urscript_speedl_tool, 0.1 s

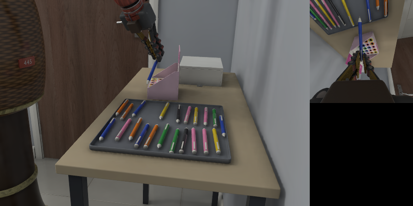R 9 180 987, 39 81 44, -87 18 45, 9. Base. Camera 347, 1 34 94, 100 -2 0

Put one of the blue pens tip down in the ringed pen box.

speedl(in_tool([-0.108, 0.028, 0.023, 0.44, -0.78, 0.46]), a=5)
rq_move(254)
set_base([0.000, 0.000, 0.00])
